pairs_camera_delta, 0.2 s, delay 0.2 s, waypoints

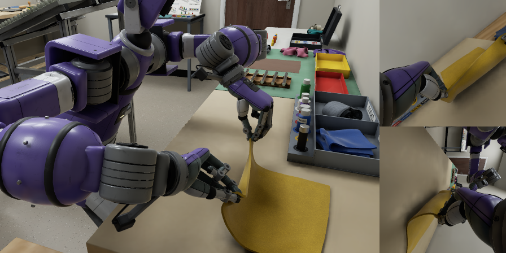R 72 121 549, 83 50 25, -1 -45 89, 0, tips 14 41 125, 21 52 126, 6 49 126, -10 43 56. L 151 23 743, 5 92 39, -88 -15 45, 0, tips 15 -39 125, 18 -49 125, 7 -51 127, -10 -43 56. Base. Camera 455, 0 -89 -45

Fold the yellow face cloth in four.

R: position x=+4 y=+3 z=-1 grip=+1 thumb thumb_x=+5 thumb_y=+31 thumb_z=-15 index index_x=-2 index_y=-18 index_z=-8 middle middle_x=-1 middle_y=-13 middle_z=-8 ring ring_x=+0 ring_y=+0 ring_z=+0 | L: position x=+6 y=+3 z=-1 rotation rx=-0.2 ry=+0.2 rz=-0.1 grip=+1 thumb thumb_x=+4 thumb_y=-33 thumb_z=-16 index index_x=+2 index_y=+13 index_z=-6 middle middle_x=-3 middle_y=+18 middle_z=-11 ring ring_x=+0 ring_y=+0 ring_z=+0 | base forward=+0 left=+0 turn_left=+0.0
